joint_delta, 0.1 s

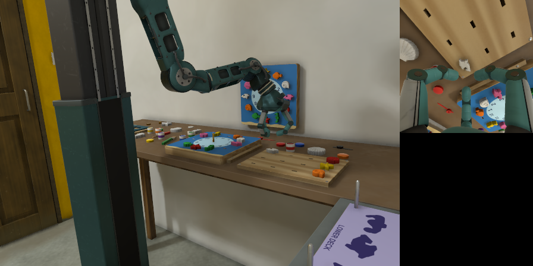R joints -48 10 89 -27 -69 -136, 387 273 74, -1 -1 -100, -99 -12 1, 33, tips 0 -25 136, 21 12 136, -22 12 136. Torso joints 795. Base. Camera 524 -734 325, -36 90 -22, 93 36 -6

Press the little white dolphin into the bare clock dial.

R507508437490554522501t500500501i500500500m500500500 B500500500
